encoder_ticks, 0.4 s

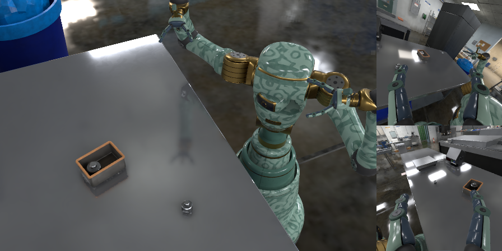R joints 114 122 -36 120 132 -78 93, 184 -339 1208, 91 30 -29, 30 -95 -6, 83, tips 0 -49 96, 0 49 97. L joints 77 32 1 115 -72 83 -61, 331 105 1229, 21 -97 -7, -88 -22 42, 83, tips 0 50 96, 0 -49 97. Torso joints 284. Camera 1143 106 1927, -63 -27 -73, -38 93 -2
3350,3441,1642,3415,3554,1160,3111,83,0,-49,96,0,49,97,2923,2412,2063,3357,1226,2989,1356,83,0,50,96,0,-49,97,284

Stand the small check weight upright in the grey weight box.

3341,3437,1631,3434,3542,1177,3120,65,0,-37,96,0,37,97,2925,2412,2062,3356,1225,2989,1357,83,0,50,96,0,-49,97,284
